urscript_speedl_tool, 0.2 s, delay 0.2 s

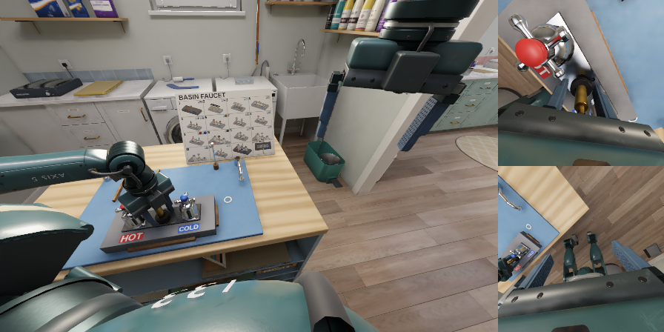R 180 136 232, 0 100 0, 94 0 -33, 110. L -256 426 273, 0 100 0, 57 0 82, 46. Base. Camera 494, 0 66 76, 100 0 0

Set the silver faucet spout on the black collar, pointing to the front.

speedl(in_tool([0.000, 0.000, 0.000, 0.00, 0.00, 0.00]), a=5) # right
rq_move(0) # right
speedl(in_tool([0.000, 0.003, -0.102, 0.00, 0.00, 0.00]), a=5) # left
rq_move(148) # left
set_base([0.000, 0.000, 0.00])
